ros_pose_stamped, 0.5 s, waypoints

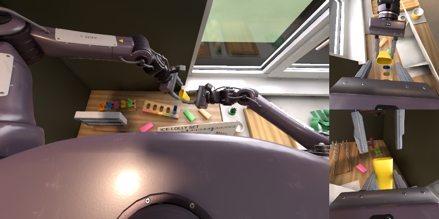R 443 -116 272, 29 81 -51, 96 -25 14, 46. L 446 -71 335, -1 -54 -84, -96 24 -14, 68. Base. Head 0 66. Camera 115 -1 849, 40 0 -92, 0 -100 0
right_pose: {position: {x: 0.4429, y: -0.1158, z: 0.2716}, orientation: {x: -0.667, y: -0.559, z: -0.424, w: 0.251}}
right_gripper: {position: 0.0455}
left_pose: {position: {x: 0.4456, y: -0.0712, z: 0.3348}, orientation: {x: 0.573, y: -0.770, z: 0.222, w: 0.172}}
left_gripper: {position: 0.0682}
base: {forward: 0.0000, left: 0.0000, turn_left: 0.000}
head: {pan: 0.001, tilt: 1.153}

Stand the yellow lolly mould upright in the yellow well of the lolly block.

right_pose: {position: {x: 0.4429, y: -0.1164, z: 0.2715}, orientation: {x: -0.667, y: -0.559, z: -0.425, w: 0.251}}
right_gripper: {position: 0.0358}
left_pose: {position: {x: 0.4444, y: -0.0964, z: 0.2963}, orientation: {x: 0.574, y: -0.772, z: 0.216, w: 0.170}}
left_gripper: {position: 0.0282}
base: {forward: -0.0002, left: 0.0001, turn_left: 0.000}
